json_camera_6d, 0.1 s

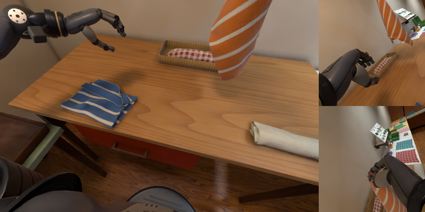R 244 -420 159, 23 -44 87, 97 20 -15, 0, tips 14 43 122, 18 55 126, 4 58 126, -13 50 122, -27 52 109. L -141 -214 448, 60 29 75, -63 74 22, 44, tips 15 -17 124, 21 -76 125, 4 -77 125, -13 -77 121, -28 -78 109. Base. Head 15 52. Camera 1288, 0 -62 -79
{"right": {"position": [0.244, -0.420, 0.159], "rotation": [0.104, -0.879, -0.466, 0.969, 0.196, -0.153], "gripper": 0.000, "thumb": [0.014, 0.043, 0.122], "index": [0.018, 0.055, 0.126], "middle": [0.004, 0.058, 0.126], "ring": [-0.013, 0.050, 0.122], "little": [-0.027, 0.052, 0.109]}, "left": {"position": [-0.141, -0.214, 0.448], "rotation": [0.490, 0.603, -0.630, -0.634, 0.742, 0.217], "gripper": 0.044, "thumb": [0.015, -0.017, 0.124], "index": [0.021, -0.076, 0.125], "middle": [0.004, -0.077, 0.125], "ring": [-0.013, -0.077, 0.121], "little": [-0.028, -0.078, 0.109]}, "base": [0.000, 0.000, 0.000], "head": [0.261, 0.907]}

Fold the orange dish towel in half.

{"right": {"position": [0.244, -0.420, 0.159], "rotation": [0.104, -0.879, -0.466, 0.969, 0.196, -0.152], "gripper": 0.000, "thumb": [0.019, 0.064, 0.112], "index": [0.019, 0.040, 0.119], "middle": [0.004, 0.048, 0.122], "ring": [-0.013, 0.050, 0.122], "little": [-0.027, 0.052, 0.109]}, "left": {"position": [-0.126, -0.220, 0.457], "rotation": [0.527, 0.511, -0.680, -0.548, 0.815, 0.187], "gripper": 0.044, "thumb": [0.015, -0.017, 0.124], "index": [0.021, -0.076, 0.125], "middle": [0.004, -0.077, 0.125], "ring": [-0.013, -0.076, 0.121], "little": [-0.028, -0.078, 0.109]}, "base": [0.000, 0.000, 0.000], "head": [0.260, 0.908]}
